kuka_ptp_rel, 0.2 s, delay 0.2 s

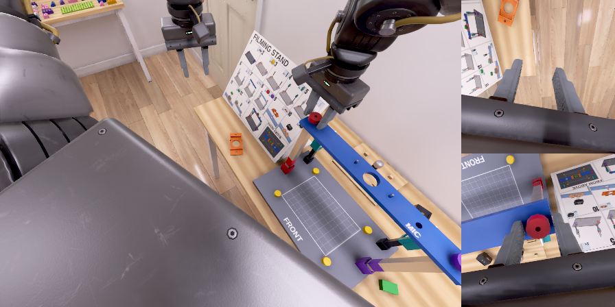R joints 130 -13 -124 90 -45 39 -136, 476 61 284, 0 0 -100, 45 89 0, 39. L joints 144 52 -132 125 -75 27 -157, 412 379 312, 0 0 -100, -75 66 0, 42. Torso joints 715. Base. Camera 104 41 635, 41 30 -86, 59 -81 0

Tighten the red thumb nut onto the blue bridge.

R: PTP_REL {A1 -2.17, A2 0.90, A3 3.45, A4 -0.82, A5 -5.44, A6 -1.43, A7 19.62}
R: GRIP(24.9)
